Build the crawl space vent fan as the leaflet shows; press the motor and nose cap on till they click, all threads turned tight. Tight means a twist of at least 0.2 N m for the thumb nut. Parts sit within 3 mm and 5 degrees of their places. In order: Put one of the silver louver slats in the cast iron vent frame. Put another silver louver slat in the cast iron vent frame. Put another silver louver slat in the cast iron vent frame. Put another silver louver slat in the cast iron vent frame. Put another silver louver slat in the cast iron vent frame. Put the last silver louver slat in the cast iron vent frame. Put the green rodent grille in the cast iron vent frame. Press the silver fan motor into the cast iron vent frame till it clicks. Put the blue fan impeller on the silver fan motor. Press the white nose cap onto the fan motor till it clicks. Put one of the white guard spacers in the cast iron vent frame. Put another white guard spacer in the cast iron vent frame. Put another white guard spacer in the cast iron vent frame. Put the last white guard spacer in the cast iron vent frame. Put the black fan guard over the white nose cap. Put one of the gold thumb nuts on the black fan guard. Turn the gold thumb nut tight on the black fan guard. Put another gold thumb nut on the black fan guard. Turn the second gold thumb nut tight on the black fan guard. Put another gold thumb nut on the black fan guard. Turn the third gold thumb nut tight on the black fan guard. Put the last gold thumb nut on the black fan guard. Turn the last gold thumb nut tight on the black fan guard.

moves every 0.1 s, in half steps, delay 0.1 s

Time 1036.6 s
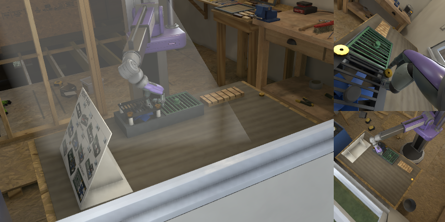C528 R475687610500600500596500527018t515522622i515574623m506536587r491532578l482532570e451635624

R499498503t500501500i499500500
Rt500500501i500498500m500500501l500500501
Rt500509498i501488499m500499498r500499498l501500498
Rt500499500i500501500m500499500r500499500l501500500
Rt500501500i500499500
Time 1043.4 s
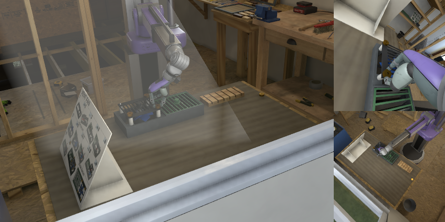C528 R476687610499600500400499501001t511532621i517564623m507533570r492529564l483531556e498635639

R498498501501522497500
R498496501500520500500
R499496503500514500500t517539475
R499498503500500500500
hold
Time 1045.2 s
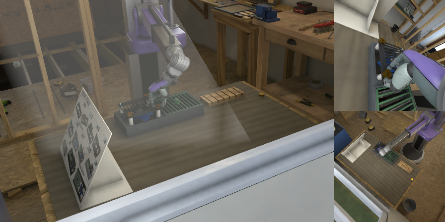C528 R476687610500600500401500515007t512528621i517568623m507533570r493529564l483531556e498635634

R498492501t502495501i499504500m499502509r499501509
R499472503t502497501l500500507
R503448505500498500500i499499500m500501506r500501505l500501509
R525440515500494500500t501501501m500501504r500502506l500501509
R552448526500488500500i500498500m500502504r500501503l500500505
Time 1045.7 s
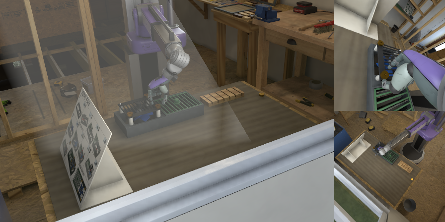C528 R476681610500600500401500514017t514522621i516574623m506534578r491529572l482531563e498630635

R579468535500482500500i500499500m500501503r500501503l500500504
R597486544500478500500m500501503r500501502l500501502
R608496550500476500500m500501503l500501502
R608498550500476500500l500501502
R608498550499476498500m500501502
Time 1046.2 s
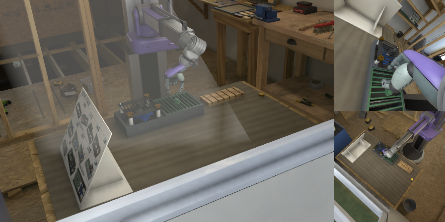C528 R498674620500600500400500497016t515523622i515572623m507536583r492531578l482532569e517624649

R610498549501476497500m500500502
R608498550501476497500
R608498550502476499500
R611498551500476500500m500500501
R610498549499476498500
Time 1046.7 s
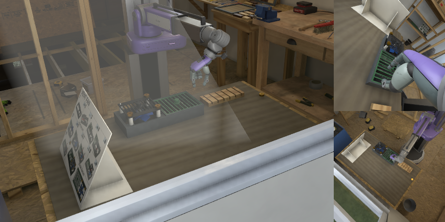C528 R528674634500600500403500475016t515523622i515572623m507536586r492532578l482532570e541624666

R606498549501476497500
R608498550501476497500
R608498548501476497500
R608498550500476500500
R608498550500476500500
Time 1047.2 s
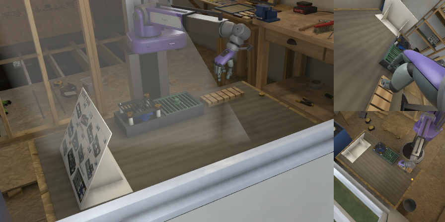C528 R558674647500600500412500453016t515523622i515572623m507536587r492532578l482532570e564624682

R608498550501476497500
R608496548501476497500
R608496548499474498500
R608498548499474498500
R606500549501476497500
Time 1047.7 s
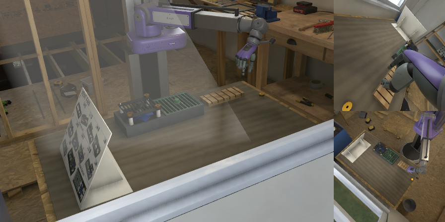C528 R589674661500600499425499434016t515523622i515572623m507536587r492532578l482532570e587624697

R588520540502482499500
R560550529500486500500
R531576514499492498500
R509586505
R498580501
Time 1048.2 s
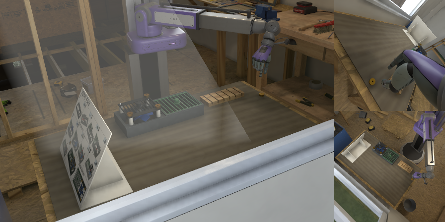C528 R609684670499600499436499423016t515523622i515572623m507536587r492532578l482532570e602633707

R497564499
R498542501
R498524501
R496512502
R496506500
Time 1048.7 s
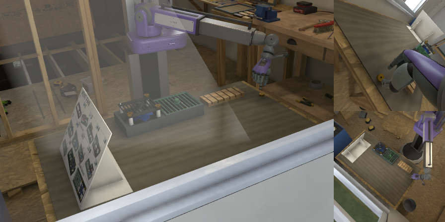C528 R609700670500600500436500423016t515523622i515572623m507536587r492532578l482532570e603646707

hold
R498498501
hold
hold
R498506501
R498516501
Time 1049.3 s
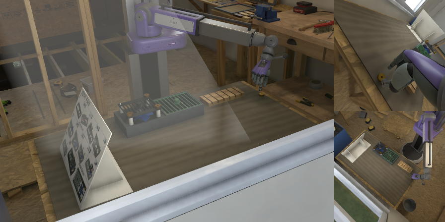C528 R609701670500600500436500423016t515523622i515572623m507536587r492532578l482532570e602647707

R496524502
R497526504502498499500
R497526504
R496524502
R496518502
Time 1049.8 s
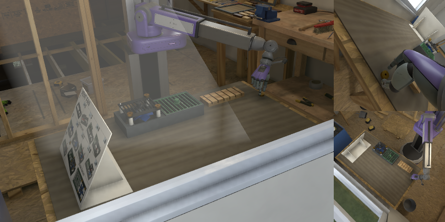C528 R609708671500600500436500423016t515523622i515572623m507536587r492532578l482532570e602653707

R498512501
R499506503
hold
hold
Rt500504500i500499500
Rt500505500i500497500
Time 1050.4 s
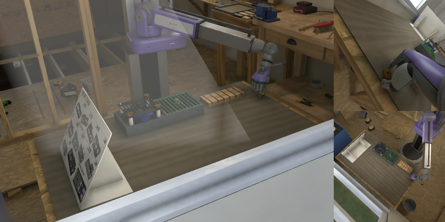C528 R609711671500600500436501423016t515523622i515572623m507536587r492532578l482532570e602656707

Rt500505500
Rt500505500i500497500
Rt500505500i500497500
Ri500497500
Rt500502500i500497500
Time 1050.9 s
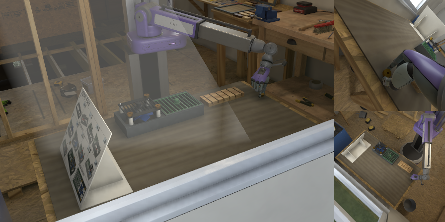C528 R609711671500600500436501423007t515530622i515569623m507536587r492532578l482532570e602656707

Rt500503499
Rt501508497i501492499m500499497r500499497l501500498
Rt501514495i501488498m500498496r500499496l501499496
Ri502487497m500498496l502499496
Rt501515495i502486497m500498496r500499496l502499496
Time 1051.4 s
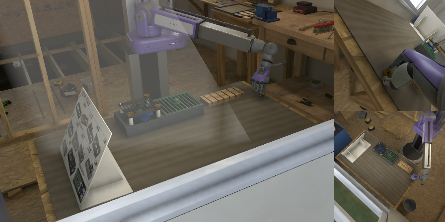C528 R609711671500600500436501423004t515531622i515567623m507535584r492531576l482532568e602656707

Rm500498496r500499496l502500496
Rm500498496r500499496l501499496
Rm500499496r500499496l501499496
Rm500499496r500499496l500499496
R497498499m500499496r500499496
Rm500499496r500499496
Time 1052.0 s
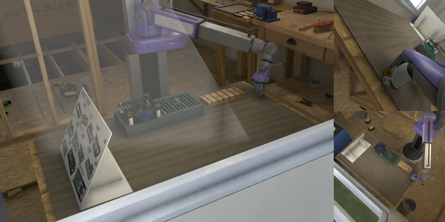C528 R609711671500600500436501423003t515532622i515567623m507532577r492529569l484530560e602656707

Rm500499496r500499496l500501498
hold
Rm500500497r500500496
hold
R498494501
R498472501m500501498r500500497
R498442501
R497408499
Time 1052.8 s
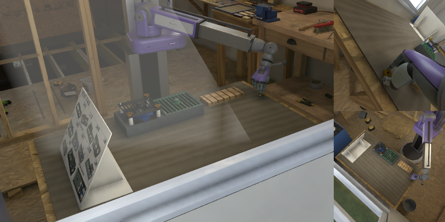C528 R609709671500600500436501423002t515532622i515567623m507532571r492528565l483531557e602654707

R496386500
R493380499500498500500
R483390497500494500500
R453422489500482500500
R421454483500468500500
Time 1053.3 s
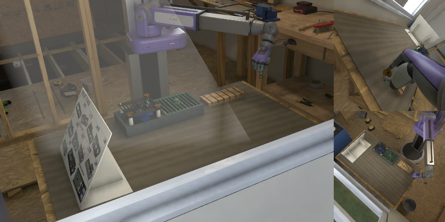C528 R607681670501600500438501422003t515532622i515567623m507533570r492528564l483531557e600630707

R396478477498458501500
R383492474498454501500
R377498470500452500500
R378498472500452500500
R376498473498450501500
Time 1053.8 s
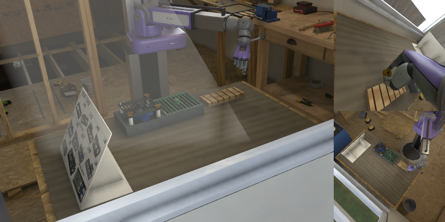C528 R581675663500600501471501404003t515532622i515567623m507533570r492528564l483531557e565625706

R378498472498452501500
R377498470500452500500
R378498472500452500500
R378498472498452501500
R378498472498452501500
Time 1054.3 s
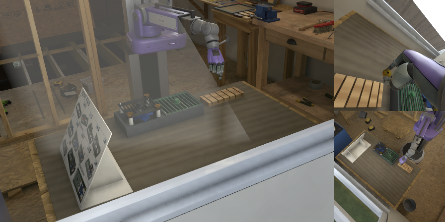C528 R548675655500600501517501402003t515532622i515567623m507533570r492528564l483531557e525625702

R377498470500452500500
R378498472500452500500
R377498470498450501500
R380500471498450501500
R380500471500452500500
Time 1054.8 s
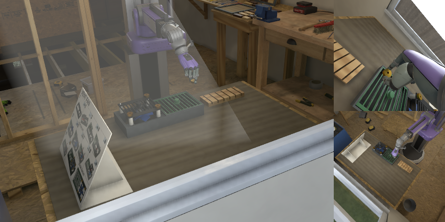C528 R515675647500600499559500419003t515532622i515567623m507533570r492528564l483531557e489625692

R380498471500452500500
R378498472500450500500
R377498470501450502500
R379500470499452503500
R380500467499452503500
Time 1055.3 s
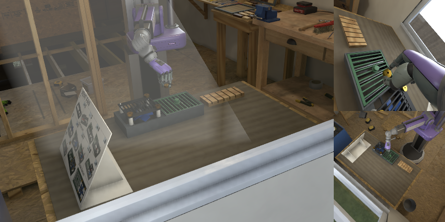C528 R483675638501600499589499454003t515532622i515567623m507533570r492528564l483531557e457625674

R378500468499452503500
R380500467499452503500
R380500471501450502500
R383500474504450503500
R394500478504456503500
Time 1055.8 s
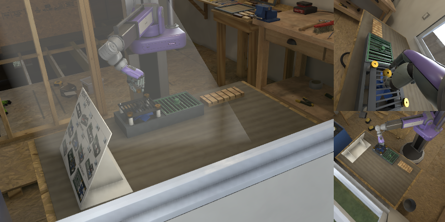C528 R450676629502600497600498498003t515532622i515567623m507533570r492528564l483531557e427625652

R409504482504462503500
R444520489502474504500
R476532496502488504500
R494528501502496504500
R500520500
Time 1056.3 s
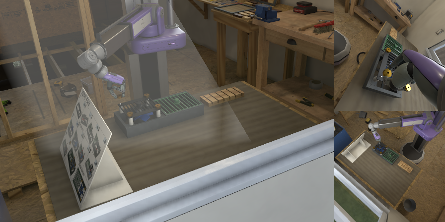C528 R430680625502600498597499526003t515532622i515567623m507533570r492528564l483531557e411629639

R503510501
R501504502
hold
hold
hold
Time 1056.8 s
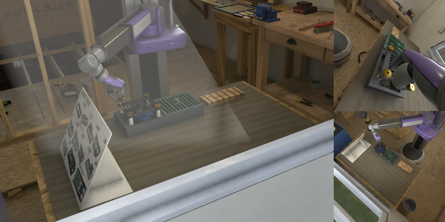C528 R430683625501600499596500527003t515532622i515567623m507533570r492528564l483531557e412632639

hold
hold
R503498501
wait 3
R501500502
R501504502
R501506502502500499500
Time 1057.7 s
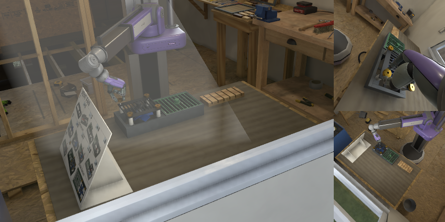C528 R430683625501600499596500527003t515532622i515567623m507533570r492528564l483531557e412632638

R501506502
R500506500
R501508502
R501506502
R501498502
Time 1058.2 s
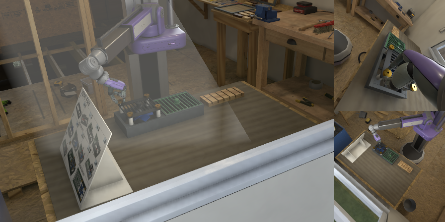C528 R430685625501600500596499526003t515532622i515567623m507533570r492528564l483531557e412634638

R501496502
hold
hold
hold
hold
R503500501
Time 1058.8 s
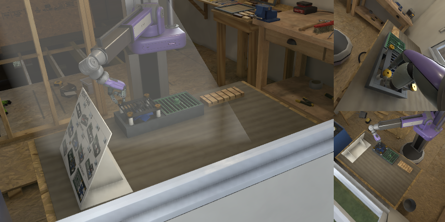C528 R430685625501600500596499527003t515531622i515566623m507533570r492528564l483531557e412634638

R502502499
R503500501
R504498503
hold
R503498505
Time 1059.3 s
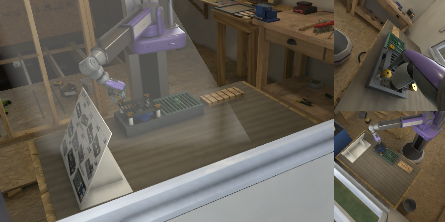C528 R431686625501600500596499526003t515531622i516566623m507533570r492528564l483531557e412634638

R500498504
hold
R499498503
R498498501
hold
